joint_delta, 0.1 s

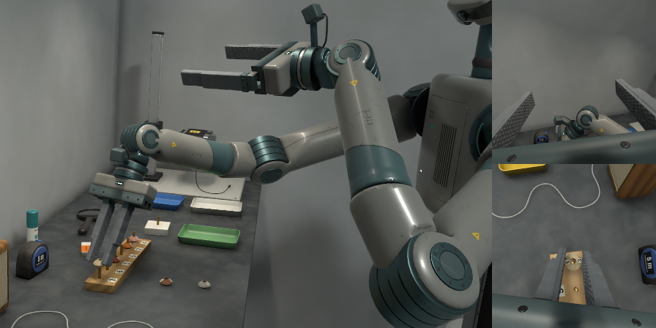R joints 65 -1 -43 51 -125 77 -30, 818 80 65, 22 47 -86, 90 -43 0, 26. L joints 61 46 -28 136 47 -65 -122, 626 149 469, 82 -56 -7, -52 -79 32, 128. Torso joints 671. Camera 633 1134 523, -8 -97 -22, -99 6 9

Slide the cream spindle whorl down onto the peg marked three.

R497498499492500492494497
